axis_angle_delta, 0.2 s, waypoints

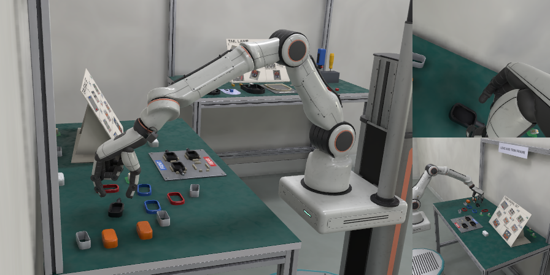R 776 32 859, -2 -2 -100, 94 -35 -1, 34, tips 22 28 176, 22 105 178, 9 61 105, -14 57 94, -31 56 84. Base. Camera 966 1349 1459, -31 -90 -31, -95 31 4

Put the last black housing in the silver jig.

position: 0.7 0.5 -1.0; rotation: 0.20 -0.12 0.97 2.7; gripper: 3.4; thumb: 0.0 0.0 0.0; index: 0.0 0.0 0.0; middle: 0.0 0.0 0.0; ring: 0.0 0.0 -0.1; little: 0.0 0.0 0.0
base: 0.0 0.0 0.0
